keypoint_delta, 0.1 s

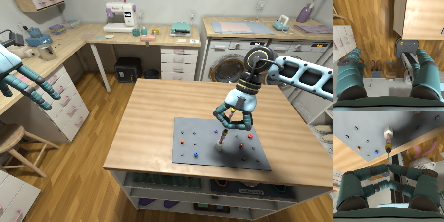R 203 389 297, -22 93 -31, 82 0 -57, 2, tips 19 -8 110, 19 10 109, -19 6 108, -19 -6 108. L -350 238 273, 0 100 0, 100 0 -9, 112, tips 19 66 131, 19 -66 131, -19 -66 131, -19 66 131. Base. Camera 561, 0 72 69, 100 0 0

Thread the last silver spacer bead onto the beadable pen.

R502504502503501498495501503t500503497i500494496m500498498r500502498 B500500500
